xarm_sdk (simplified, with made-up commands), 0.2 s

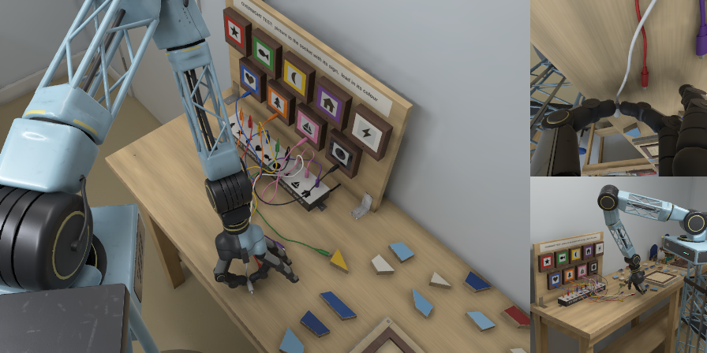R 220 -300 36, -33 -11 -94, 17 -98 5, 4, tips 0 -16 158, 30 106 171, 0 11 160, -30 105 171. Base. Camera -302 -284 1156, 60 -6 -80, -10 -99 0
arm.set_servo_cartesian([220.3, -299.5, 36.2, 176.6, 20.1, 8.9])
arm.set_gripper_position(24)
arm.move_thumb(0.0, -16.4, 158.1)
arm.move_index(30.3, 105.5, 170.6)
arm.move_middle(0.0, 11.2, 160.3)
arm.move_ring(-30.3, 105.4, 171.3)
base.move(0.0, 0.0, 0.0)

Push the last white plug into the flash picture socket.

arm.set_servo_cartesian([225.0, -303.7, 59.2, 177.6, 21.4, 15.2])
arm.set_gripper_position(0)
arm.move_thumb(0.0, -8.4, 153.1)
arm.move_index(30.3, 99.5, 173.6)
arm.move_middle(0.0, -0.7, 154.2)
arm.move_ring(-30.3, 101.8, 173.4)
